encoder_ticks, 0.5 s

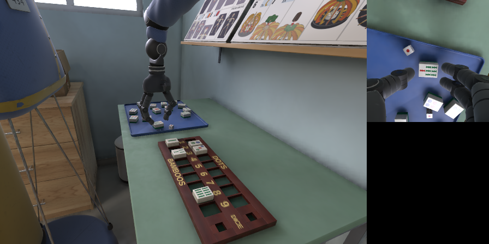R joints 98 13 -111 126 -70 -5 6, 500 52 850, 0 0 -100, -96 -27 0, 47, tips 0 -36 177, 15 34 178, -15 34 178. Torso joints 690. Camera 405 -655 1141, 25 88 -40, 96 -26 3
3163,2195,785,3485,1252,1989,2111,47,0,-36,177,15,34,178,-15,34,178,690

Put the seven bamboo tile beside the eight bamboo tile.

3147,2193,774,3478,1256,1971,2104,22,0,-28,177,15,25,178,-15,25,178,690
